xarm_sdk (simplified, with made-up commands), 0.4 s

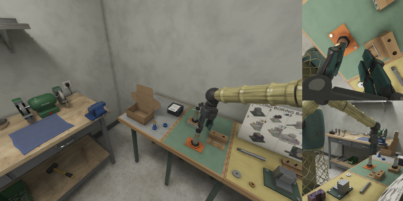R 802 117 170, 0 0 -100, 65 -76 0, 41. Camera 122 53 723, 69 51 -52, 59 -81 0
arm.set_servo_cartesian([801.8, 116.8, 169.9, 179.9, -0.1, 40.4])
arm.set_gripper_position(310)

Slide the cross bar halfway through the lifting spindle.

arm.set_servo_cartesian([861.7, 74.3, 112.0, 180.3, 0.0, 77.2])
